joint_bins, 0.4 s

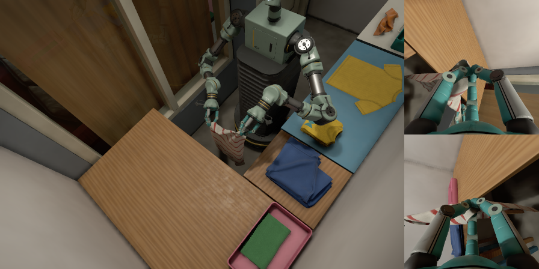R joints 37 25 -51 109 29 -54 -122, 600 -1 914, 77 54 -35, -40 -2 -92, 0, tips 0 -6 148, 7 1 147, -7 7 149. L joints 62 52 -48 128 59 -97 -87, 601 253 1107, 91 -5 -41, 41 9 91, 0, tips 0 7 148, 1 -3 146, -8 -3 149. Torso joints 362. Base. Camera 1024 618 2204, -23 -42 -88, -68 72 -16

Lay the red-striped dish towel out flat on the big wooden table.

128 128 128 128 128 128 128 81 128 128 128 128 128 128 128 128 128 128 128 128 128 128 127 128 81 128 128 128 128 128 128 128 128 128 128 128 128 128
